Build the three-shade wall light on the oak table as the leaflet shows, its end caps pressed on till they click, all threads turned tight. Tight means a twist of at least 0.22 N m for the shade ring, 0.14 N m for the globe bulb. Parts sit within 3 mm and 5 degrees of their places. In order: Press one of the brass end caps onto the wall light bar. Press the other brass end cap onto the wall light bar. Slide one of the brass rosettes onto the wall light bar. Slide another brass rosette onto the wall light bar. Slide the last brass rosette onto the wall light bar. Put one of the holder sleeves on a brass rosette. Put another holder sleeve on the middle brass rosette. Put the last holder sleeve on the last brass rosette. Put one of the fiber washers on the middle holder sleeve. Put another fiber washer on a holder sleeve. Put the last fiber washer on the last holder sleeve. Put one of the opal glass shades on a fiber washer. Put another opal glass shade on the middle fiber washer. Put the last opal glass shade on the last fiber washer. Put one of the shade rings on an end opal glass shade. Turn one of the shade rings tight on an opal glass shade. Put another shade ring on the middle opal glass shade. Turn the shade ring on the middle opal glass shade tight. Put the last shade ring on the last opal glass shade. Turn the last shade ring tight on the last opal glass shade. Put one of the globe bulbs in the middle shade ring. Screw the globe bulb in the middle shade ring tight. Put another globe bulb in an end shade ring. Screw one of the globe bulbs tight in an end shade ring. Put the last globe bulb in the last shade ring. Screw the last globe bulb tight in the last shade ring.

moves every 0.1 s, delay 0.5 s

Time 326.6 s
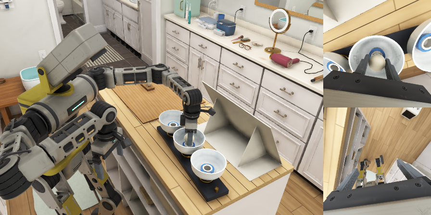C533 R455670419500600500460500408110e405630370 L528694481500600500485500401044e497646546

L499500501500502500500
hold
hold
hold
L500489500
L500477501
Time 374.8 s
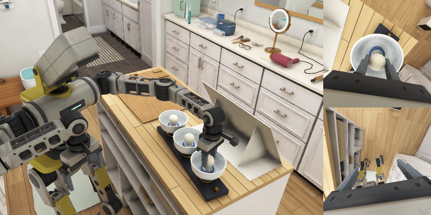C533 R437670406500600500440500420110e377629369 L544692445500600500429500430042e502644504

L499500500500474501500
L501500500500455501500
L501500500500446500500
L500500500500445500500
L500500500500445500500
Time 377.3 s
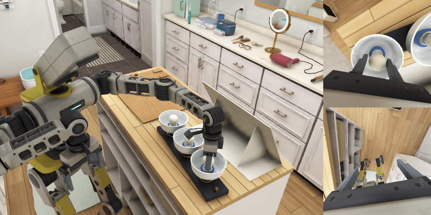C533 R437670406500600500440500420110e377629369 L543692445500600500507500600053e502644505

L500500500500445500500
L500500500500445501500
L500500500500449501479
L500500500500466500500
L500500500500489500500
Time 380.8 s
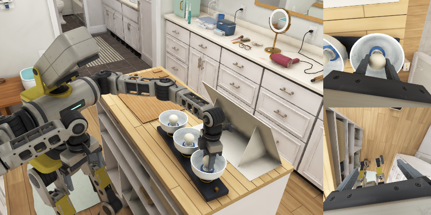C533 R437670406500600500440500420110e377629369 L544693446500600500511500401043e502644505

hold
hold
L499500500500497500510
L499500500500492500500
L500500500500474500500
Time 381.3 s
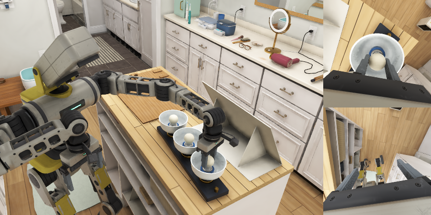C533 R437670406500600500440500420110e377629369 L544693446500600500429500429043e502644505

L501501500500455500500
L501500500500446500500
L500500500500445501500
L500500500500445501500
L500500500500445500500
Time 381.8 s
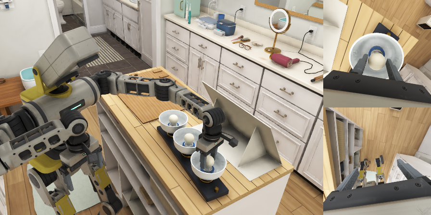C533 R437670406500600500440500420110e377629369 L543693445500600500431500428053e502644505

L500500500500445500500
L500500500500445500500
L500500500500445500500
L500500500500445500500
L501500500500445500500
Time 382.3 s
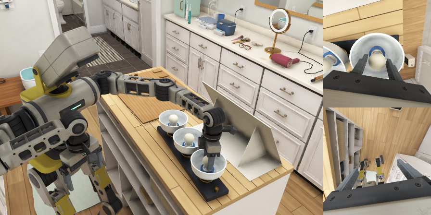C533 R437670406500600500440500420110e377629369 L543693445499600500518500402053e502644504

L500500500500445500500
L500500500500445500500
L500500501500445500500
L500500500500445500500
L500500500500445500500
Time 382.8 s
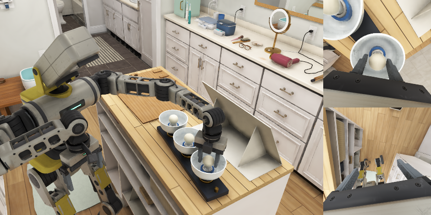C533 R437670406500600500440500420110e377629369 L543693445500600500594500465053e502644505

L500500500500445500500
L500500500500446500500e500496498
L500500500500446500500
L500499500500445500500
L500499500500445500500
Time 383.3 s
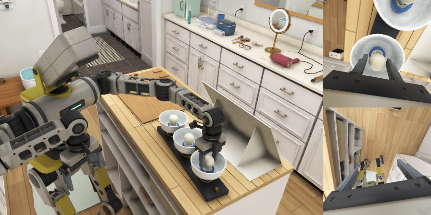C533 R437670406500600500440500420110e377629369 L543693446500600500578500563053e502644505

L500500500500445500500
L500500500500445500500
L500500500500445500500
L500500500500445500500
L500500500500445500500
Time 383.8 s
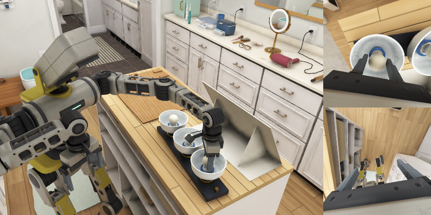C533 R437670406500600500440500420110e377629369 L543693446501600500486500599053e502643505

L500500500500445500500
L499500500500448500479
L499500500500466500500
L499500500500489501500
L499500500500519501500
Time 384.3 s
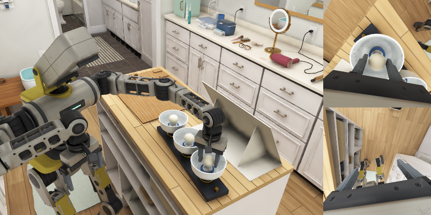C533 R437670406500600500440500420110e377629369 L544693446500600501408500539053e502643504

L499500500500544500500
L499500500500554501500
L499500500500556501500
L499500500500556501500
L499500500500556501500
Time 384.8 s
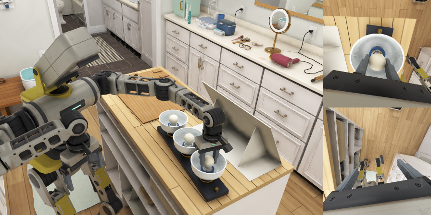C533 R437670406500600500440500420110e377629369 L544693446500600501405500469043e502643504

L499500500500556501500
L499500500500555500500
L499500500500555500500
L500500500501556500500
L500500500500556500500
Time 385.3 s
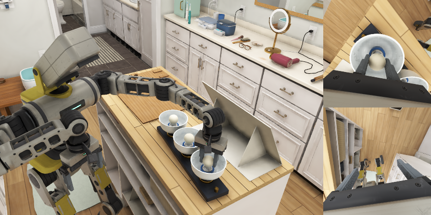C533 R437670406500600500440500420110e377629369 L544693446501600500419500559043e502644504

L500500500500556500500
L499500500501556500500
L499500500500556500500
L500500500500556500500
L500500500500556500500
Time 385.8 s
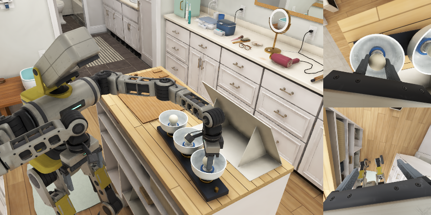C533 R437670406500600500440500420110e377629369 L544693446501600500510500599043e502644505

L500500500500556500500
L499500500500555500500
L499500500500555500500
L499500500500556500500
L500500500500556500500
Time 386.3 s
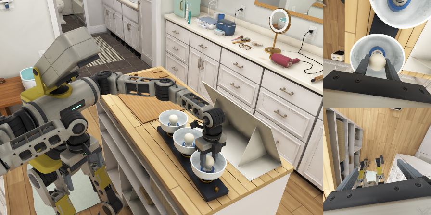C533 R437670406500600500440500420110e377629369 L544693446500600500591500541043e502644505

L500500500500556500500
L499500500500556500500
L499500500500556500500
L499500500499556500500
L499500500499556500500
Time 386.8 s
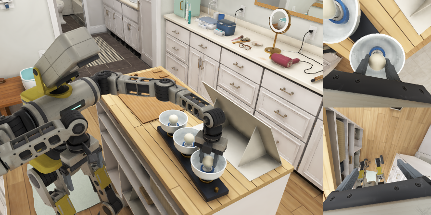C533 R437670406500600500440500420110e377629369 L544694446500600500581500441043e502644505

L499500500499556500500
L499500500500552500500
L499500500500532500500
L499500500500511501500
hold
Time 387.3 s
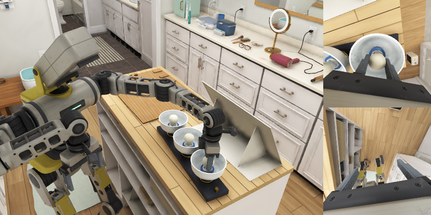C533 R437670406500600500440500420110e377629369 L544694446500600500489500401043e502645504

hold
L499500500499498500510
L499500500500493500500
L499500500500475501500
L500500500500457501500
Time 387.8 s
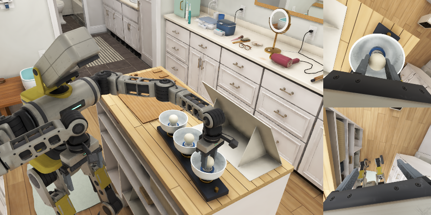C533 R437670406500600500440500420110e377629369 L544694446500600500427500431043e502645504

L501500500500449500500
L500500500500448500500
L500500500500448500500
L500500500500447500500
L500500500500447500500
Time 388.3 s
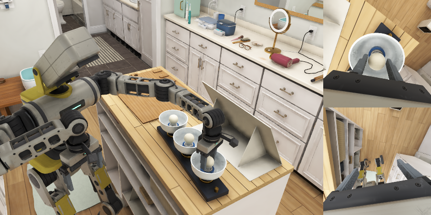C533 R437670406500600500440500420110e377629369 L543694445500600500440500420053e502645504

L500500500500447500500
L501500500500447500500
L501500500500448500500
L500500500500448500500
L500500500500447500500
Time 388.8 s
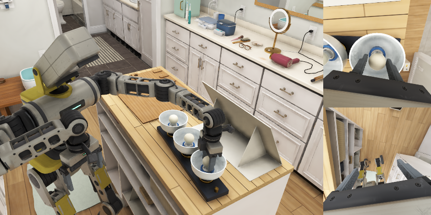C533 R437670406500600500440500420110e377629369 L543694445500600500533500405053e502645504

L500500500500447500500
L500500500500448500500
L500500500500448500500
L500500500500447500500e500496501
L500500500500447500500
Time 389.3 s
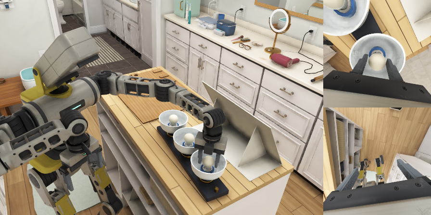C533 R437670406500600500440500420110e377629369 L543694445500600500597500475053e502645504

L500499500501448500500
L500500501501448500500
L500500500500447500500
L500500500500447500500
L500500500500451500479
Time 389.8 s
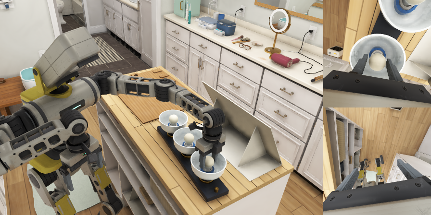C533 R437670406500600500440500420110e377629369 L543694445500600500574500567053e502644505

L500500500500468500500
L500500500500489500500
L500500500500518500500
L500500500500542500500
L500500500500552500500
